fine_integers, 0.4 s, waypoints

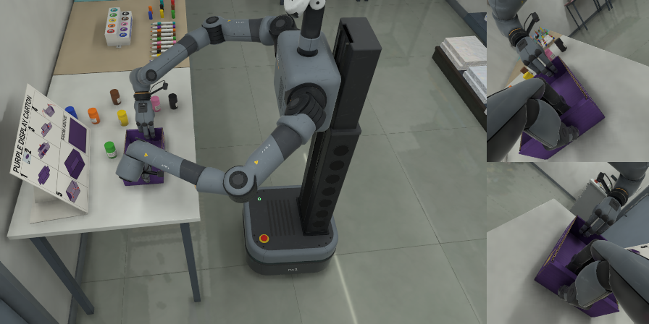R 613 -45 841, -1 7 -100, -2 100 7, 6, tips 17 35 123, 24 57 124, 6 58 124, -14 43 56. L 610 170 842, 1 -8 -100, -1 100 -8, 6, tips 17 -30 124, 24 -53 125, 6 -53 124, -14 -43 57. Base. Camera 353 1104 1989, -6 -65 -76, -100 7 2
61331,-4540,84098,320,-31343,-1063,585,1688,3496,12328,2441,5713,12438,560,5750,12423,-1355,4273,5638,61000,16979,84206,-107,31331,-1328,585,1659,-3034,12353,2395,-5257,12526,560,-5282,12433,-1353,-4254,5669,0,0,0

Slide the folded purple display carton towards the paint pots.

61343,-4541,84137,378,-31370,-1089,1280,1668,3062,12338,2452,6185,12454,560,6224,12440,-1335,4199,5634,61019,16986,84244,-106,31322,-1212,1273,1657,-2601,12360,2407,-5735,12537,560,-5729,12420,-1342,-4258,5660,0,0,0
